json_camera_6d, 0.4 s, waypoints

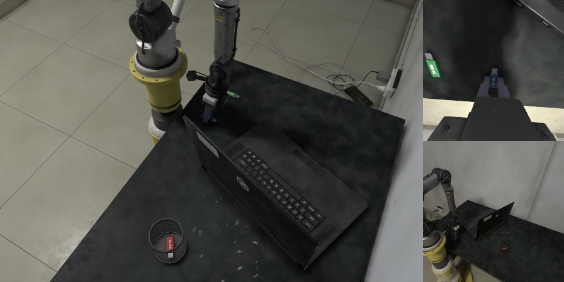R -12 -81 1130, -17 49 85, -48 72 -51, 18. Camera 886, -1 -58 -81
{"arm": {"position": [-0.012, -0.081, 1.130], "rotation": [0.862, 0.495, -0.111, -0.477, 0.718, -0.507], "gripper": 0.018}}

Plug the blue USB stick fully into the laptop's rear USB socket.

{"arm": {"position": [-0.010, -0.082, 1.121], "rotation": [0.854, 0.507, -0.120, -0.492, 0.711, -0.502], "gripper": 0.000}}
